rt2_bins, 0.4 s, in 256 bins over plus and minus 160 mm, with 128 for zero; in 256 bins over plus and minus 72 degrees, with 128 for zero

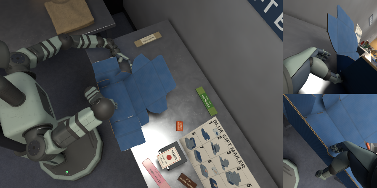R 384 -33 829, -28 1 -96, 96 -4 -28, 81, tips 13 -6 103, 18 89 104, 4 89 106, -10 91 102. L 584 147 850, -38 -90 -21, -92 35 18, 76, tips 12 5 104, 17 -84 105, 3 -84 105, -11 -84 102. Base. Camera 338 -502 2097, 20 33 -92, 90 -43 4

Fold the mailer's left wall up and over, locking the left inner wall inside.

0 128 128 128 128 128 128 0 128 128 128 128 128 128 128 128 128 128 128 128 116 100 130 130 156 122 18 128 128 129 128 128 128 128 128 128 128 128 128 128 128 128
